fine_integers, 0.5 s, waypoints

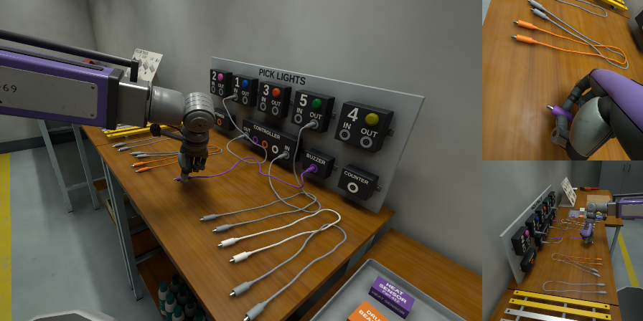R 508 -119 21, -23 -10 -97, 53 82 -21, 0, tips 18 37 104, 19 57 102, 7 32 69, -8 28 64, -17 31 55. Base. Camera 232 -633 390, 61 65 -46, 75 -66 6
50790,-11902,2079,-8457,-28103,2437,0,1756,3701,10443,1926,5697,10222,668,3190,6942,-788,2849,6350,-1662,3085,5523,0,0,0

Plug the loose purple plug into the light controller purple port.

55264,-11485,3708,-16110,-23448,1680,0,2157,6251,8393,2426,3647,8472,666,3198,6983,-827,2801,6185,-1604,3075,5611,14,4,1
